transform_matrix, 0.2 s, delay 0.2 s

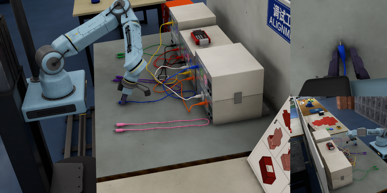R 363 -176 15, -40 5 -91, 9 100 1, 24. Base. Camera 380 -1637 889, 5 86 -51, 99 -13 -11
matrix: -0.911 0.085 -0.403 0.363 0.072 0.996 0.047 -0.176 0.406 0.013 -0.914 0.015; gripper: 0.024
base: 0.000 0.000 0.000

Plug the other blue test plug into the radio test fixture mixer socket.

matrix: -0.912 0.084 -0.402 0.363 0.071 0.996 0.048 -0.175 0.404 0.015 -0.914 0.012; gripper: 0.000
